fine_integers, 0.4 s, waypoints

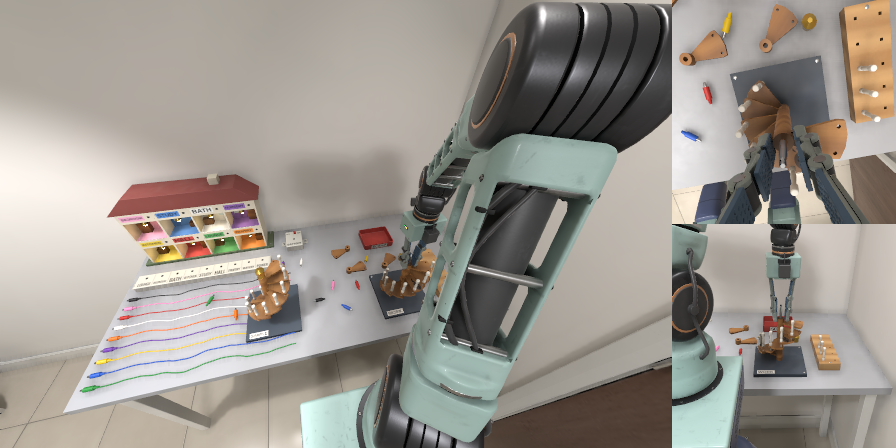R 386 -196 181, -1 0 -100, 7 -100 0, 24. Base. Camera 2 118 729, 73 -15 -67, -21 -98 0
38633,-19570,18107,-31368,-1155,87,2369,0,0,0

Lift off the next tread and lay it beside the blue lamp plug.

38637,-19567,18115,-31376,-1157,69,7,-15,2,-1
